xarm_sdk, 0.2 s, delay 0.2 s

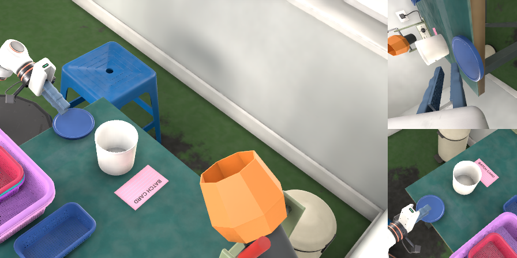R 365 -347 49, 71 -59 -39, -29 26 -92, 20. Camera 565 -1288 1059, 12 66 -74, 99 -4 13
arm.set_servo_cartesian([364.7, -346.9, 48.8, -112.8, 1.0, -130.0])
arm.set_gripper_position(177)

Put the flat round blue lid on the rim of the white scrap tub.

arm.set_servo_cartesian([333.0, -319.7, 23.6, -97.4, 0.6, -126.4])
